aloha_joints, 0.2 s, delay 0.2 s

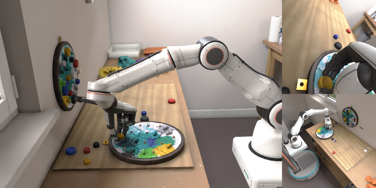R joints -6 42 69 -68 109 91, 683 -73 58, -1 -3 -100, -41 -91 3, 30, tips 20 40 176, 34 90 178, 9 92 178, -14 61 79, -31 59 72. Torso joints 406. Base. Camera 529 1019 679, 4 -93 -37, -100 -3 -4
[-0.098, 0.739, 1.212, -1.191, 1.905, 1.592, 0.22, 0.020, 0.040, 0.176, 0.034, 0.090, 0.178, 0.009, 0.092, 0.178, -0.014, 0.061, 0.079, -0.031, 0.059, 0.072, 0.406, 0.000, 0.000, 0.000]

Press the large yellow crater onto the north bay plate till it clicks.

[-0.099, 0.737, 1.210, -1.195, 1.914, 1.585, 0.26, 0.020, 0.037, 0.176, 0.034, 0.094, 0.178, 0.009, 0.093, 0.178, -0.014, 0.061, 0.079, -0.030, 0.059, 0.072, 0.406, 0.000, 0.000, 0.000]
